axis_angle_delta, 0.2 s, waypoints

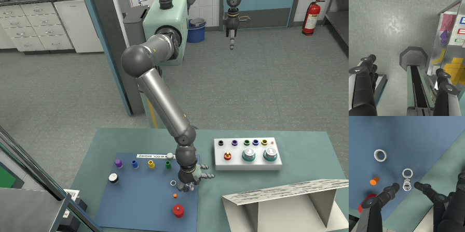R 206 -691 38, 1 1 -100, 75 66 1, 31, tips 0 -25 145, 23 103 129, 0 24 146, -23 98 133. L 380 155 236, 0 0 -100, 0 -100 0, 126, tips 0 76 145, 23 -74 147, 0 -74 147, -23 -74 147. Base. Camera 312 -1157 945, -19 68 -71, 98 14 -12

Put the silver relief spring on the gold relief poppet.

right position: 0.0 0.0 0.0; gripper: 1.9; thumb: 0.0 0.7 0.0; index: 0.0 0.0 0.0; middle: 0.0 -0.6 0.0; ring: 0.0 0.5 -0.5
left position: 0.0 0.0 0.0; rotation: -0.60 -0.79 0.06 0.1
base: 0.0 0.0 0.0
